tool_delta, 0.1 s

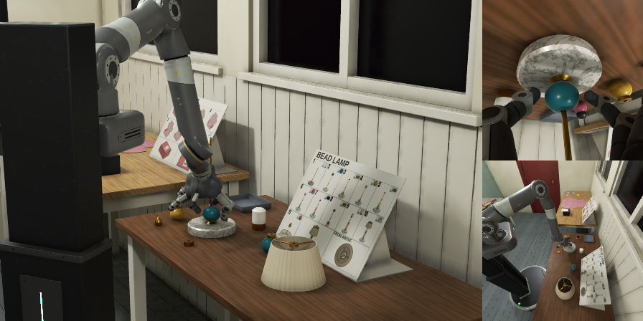R -98 680 2220, 12 84 53, -91 -12 40, 71, tips 0 -48 176, 30 122 159, 0 46 178, -30 122 159. Base. Camera 749, 0 23 97, 100 0 0

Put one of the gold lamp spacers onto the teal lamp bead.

R520500483500500500501t500499500i500501499m500501500r500502498 B500500500
